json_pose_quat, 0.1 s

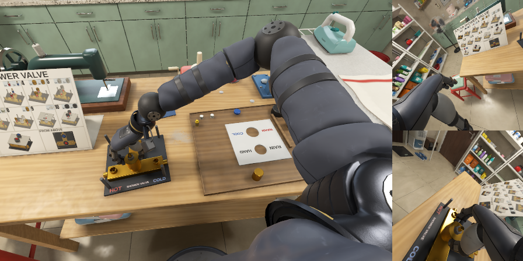R 488 -11 86, 0 0 -100, 33 95 0, 38, tips 15 20 124, 24 73 125, 6 73 125, -10 42 57, -21 41 52. L 291 466 314, 0 0 -100, -98 -18 0, 96, tips 15 12 123, 21 -106 124, 4 -106 125, -13 -107 122, -28 -104 102. Base. Head -30 50. Camera 116 -39 594, 56 -32 -77, -50 -87 0
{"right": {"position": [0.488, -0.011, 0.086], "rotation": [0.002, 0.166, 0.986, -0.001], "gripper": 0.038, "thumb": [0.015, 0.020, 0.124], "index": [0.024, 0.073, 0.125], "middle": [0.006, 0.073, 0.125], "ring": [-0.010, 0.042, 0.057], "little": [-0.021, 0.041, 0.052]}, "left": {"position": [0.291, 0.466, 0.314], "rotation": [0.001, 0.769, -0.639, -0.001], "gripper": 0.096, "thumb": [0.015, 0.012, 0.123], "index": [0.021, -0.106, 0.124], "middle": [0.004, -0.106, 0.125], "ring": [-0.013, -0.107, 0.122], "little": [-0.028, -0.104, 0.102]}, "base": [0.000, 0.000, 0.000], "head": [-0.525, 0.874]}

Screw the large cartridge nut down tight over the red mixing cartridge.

{"right": {"position": [0.488, -0.011, 0.085], "rotation": [0.001, 0.274, 0.962, -0.002], "gripper": 0.023, "thumb": [0.017, 0.045, 0.117], "index": [0.022, 0.060, 0.122], "middle": [0.006, 0.061, 0.121], "ring": [-0.010, 0.043, 0.056], "little": [-0.021, 0.041, 0.051]}}
